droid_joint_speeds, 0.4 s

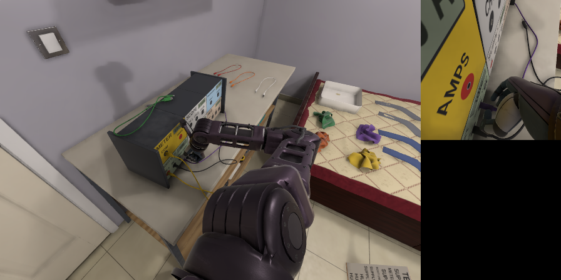R joints -42 63 32 117 58 -69 129, 358 -416 842, 53 49 -69, -13 -76 -63, 11, tips 14 23 90, 14 56 91, 6 36 62, -8 34 56, -18 33 50. Torso joints 643. Base. Head -65 44. Camera 85 -78 1367, 30 -64 -70, -91 -42 0

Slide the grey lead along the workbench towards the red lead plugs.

[-0.47, -0.22, 0.75, 0.32, -0.07, -0.21, -0.99, 0.94, 0.000, 0.001, 0.000, -0.001, 0.000, 0.000, -0.002, 0.001, 0.002, 0.000, -0.002, 0.000, -0.001, 0.000, 0.002, 0.000, 0.000, 0.000, 0.000, 0.00, 0.00]
